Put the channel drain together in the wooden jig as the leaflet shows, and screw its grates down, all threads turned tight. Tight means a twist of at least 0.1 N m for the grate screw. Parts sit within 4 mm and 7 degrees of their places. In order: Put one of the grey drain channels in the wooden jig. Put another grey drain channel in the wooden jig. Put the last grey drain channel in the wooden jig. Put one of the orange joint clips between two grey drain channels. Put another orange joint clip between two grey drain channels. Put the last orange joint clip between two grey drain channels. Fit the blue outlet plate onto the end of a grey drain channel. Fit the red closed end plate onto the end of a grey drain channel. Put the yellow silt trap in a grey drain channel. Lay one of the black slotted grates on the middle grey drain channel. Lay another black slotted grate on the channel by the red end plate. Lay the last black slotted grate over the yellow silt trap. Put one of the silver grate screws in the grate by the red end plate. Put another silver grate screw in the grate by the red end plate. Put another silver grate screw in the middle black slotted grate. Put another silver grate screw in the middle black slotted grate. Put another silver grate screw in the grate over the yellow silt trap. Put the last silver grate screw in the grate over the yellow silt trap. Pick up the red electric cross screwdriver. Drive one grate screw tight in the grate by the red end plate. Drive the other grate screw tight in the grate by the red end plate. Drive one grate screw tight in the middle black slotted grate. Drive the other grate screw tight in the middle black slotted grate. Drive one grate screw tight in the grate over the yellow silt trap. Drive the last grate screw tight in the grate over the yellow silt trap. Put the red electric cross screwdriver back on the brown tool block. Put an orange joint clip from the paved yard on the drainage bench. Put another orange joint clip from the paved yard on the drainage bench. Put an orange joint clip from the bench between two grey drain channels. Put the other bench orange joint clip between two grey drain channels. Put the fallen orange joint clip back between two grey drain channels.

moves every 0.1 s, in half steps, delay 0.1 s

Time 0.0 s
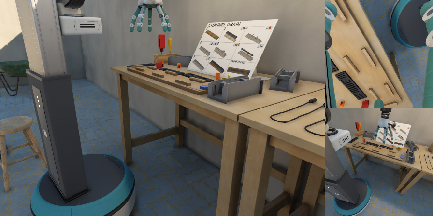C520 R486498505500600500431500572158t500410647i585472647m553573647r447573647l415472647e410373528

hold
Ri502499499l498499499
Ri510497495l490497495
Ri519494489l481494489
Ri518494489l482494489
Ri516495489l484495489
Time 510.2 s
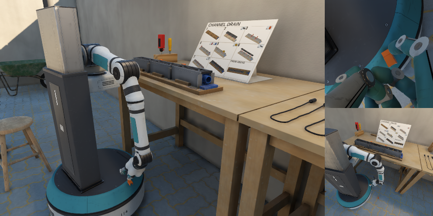C520 R453689503463575555543566439018t500529598i530490647m505490615r494491616l469490647e459543488

R500504502498502500500
R499516504496502499500
R496526507495500495500
R496530507495500495500
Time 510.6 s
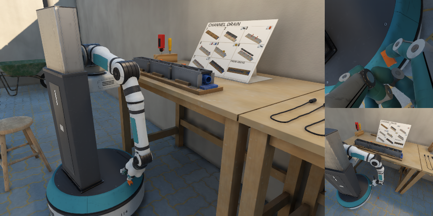C520 R453691503464576554543565437018t500529598i528491647m505490615r494491616l472491646e458545489

R496530507493500496500t500499501
R495530505493500496500
R495528505493502496500t500499502
R497528505
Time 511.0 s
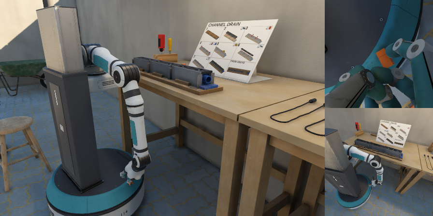C520 R452698504466580550545560434018t500529598i528491647m505490615r494491616l472491646e458549489

R499526504496500499500
R499522502498500499500
R499520502
R500520500
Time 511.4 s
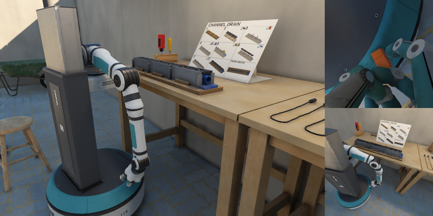C520 R451704505467581549545559432018t500529598i528491647m505490615r494491616l472491646e458553490

R500520502
R500516502t500499501
R499512502
R500506500t500499502
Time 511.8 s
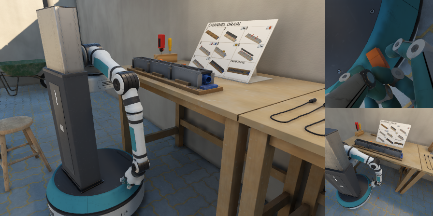C520 R451708505467581549545559432018t500529597i528491647m505490615r494491616l472491646e457557491

hold
hold
Ri494502500l506502500
hold
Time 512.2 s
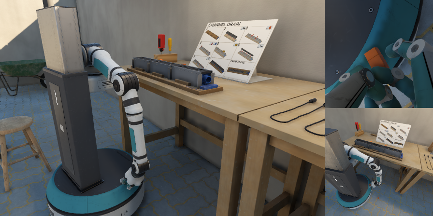C520 R452708505467581549545558432018t500529598i527491647m505490615r494491616l473491647e457558491

hold
Ri495502500l505502500
Rt500499501i495502500l505502500
Ri495502500l505502500
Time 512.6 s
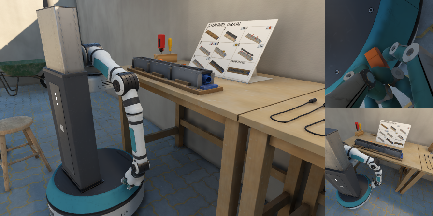C520 R452708505467581549545558432018t500529597i520494647m505490615r494491616l480493647e457557491

Rt500499502i495502500l505502500
Ri495502500l505502500
Rt500500503i495502500l505502500
Ri494501500l506501500
